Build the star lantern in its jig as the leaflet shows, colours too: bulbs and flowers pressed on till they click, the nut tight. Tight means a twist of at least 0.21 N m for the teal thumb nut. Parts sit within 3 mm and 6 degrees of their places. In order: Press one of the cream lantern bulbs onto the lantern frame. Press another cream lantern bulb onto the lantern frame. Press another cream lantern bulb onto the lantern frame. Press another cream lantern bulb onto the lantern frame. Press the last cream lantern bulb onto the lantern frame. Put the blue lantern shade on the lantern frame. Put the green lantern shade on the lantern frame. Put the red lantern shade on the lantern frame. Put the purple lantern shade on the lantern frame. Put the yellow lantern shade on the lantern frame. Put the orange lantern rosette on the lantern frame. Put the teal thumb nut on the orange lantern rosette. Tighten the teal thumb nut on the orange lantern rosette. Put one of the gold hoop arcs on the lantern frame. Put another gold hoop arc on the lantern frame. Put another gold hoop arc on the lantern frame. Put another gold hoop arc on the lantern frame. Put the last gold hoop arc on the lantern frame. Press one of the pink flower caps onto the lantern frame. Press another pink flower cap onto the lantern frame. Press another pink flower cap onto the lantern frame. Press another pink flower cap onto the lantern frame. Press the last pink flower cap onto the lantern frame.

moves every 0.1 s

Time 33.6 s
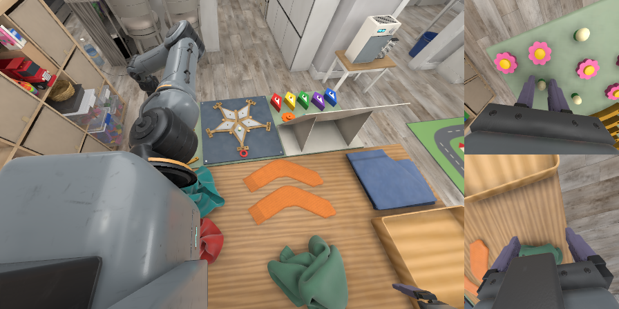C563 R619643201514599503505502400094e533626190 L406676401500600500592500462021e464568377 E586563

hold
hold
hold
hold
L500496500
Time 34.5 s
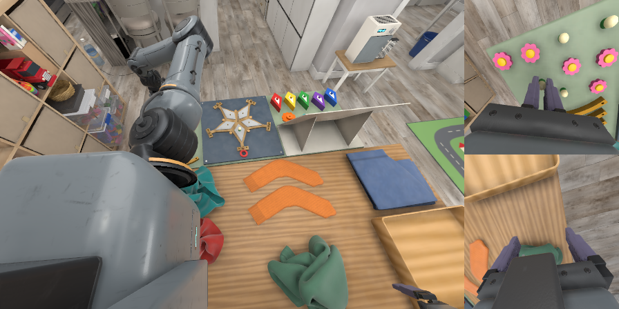C563 R619643201514599503505502400094e533626190 L413668401500600500592500462014e472565377 E586563

L544477499
L548484499
L549492499
L549498498
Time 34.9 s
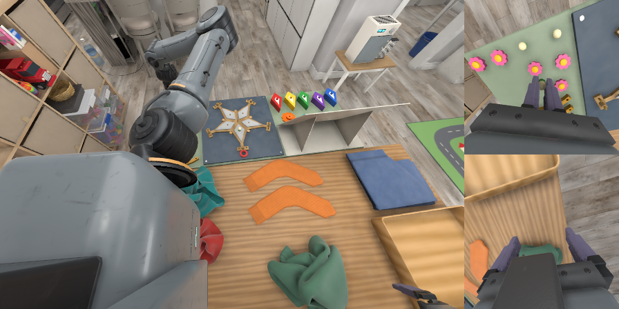C563 R619643201514599503505502400094e533626190 L431662400500600500592500462014e490559373 E586563

L549500498
L549500499
L549500499
L549501499
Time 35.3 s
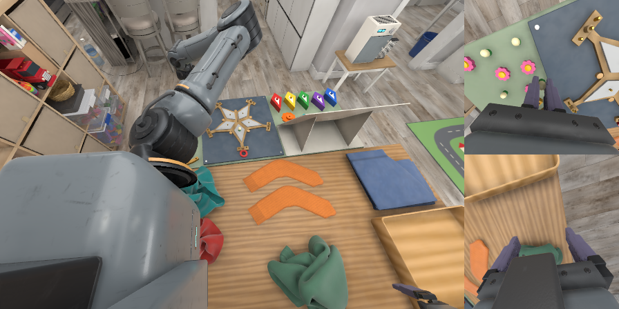C563 R620643201514599503505502400094e533626190 L455662400500600500592500462014e506553365 E586563

L549503499
L549504499
L548504499
L548504499
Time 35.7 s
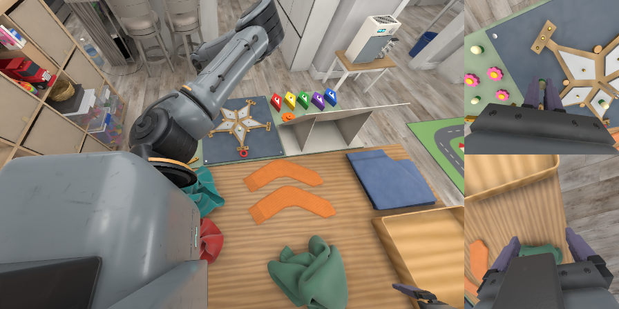C563 R619643201514599503505502400094e533626190 L474664399500600500592500462014e517550357 E586563

L548504499
L545504499
L539504499
L527503499
